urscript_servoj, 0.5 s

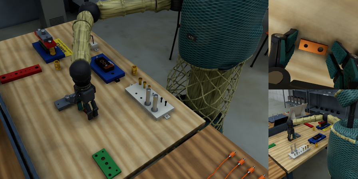R joints 86 30 89 86 -94 -87 55, 833 -68 838, 0 0 -100, 3 -100 0, 70. Torso joints 588. Base. Camera 1162 624 1632, -50 -56 -67, -75 66 1
servoj([1.4960, 0.5184, 1.5540, 1.5045, -1.6332, -1.5144, 0.9603])
rq_move(97)
set_torso([0.588])
set_base([0.000, 0.000, 0.0000])

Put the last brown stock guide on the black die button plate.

servoj([1.4966, 0.5190, 1.5532, 1.5038, -1.6319, -1.5134, 0.9592])
rq_move(188)
set_base([0.000, 0.000, -0.0001])
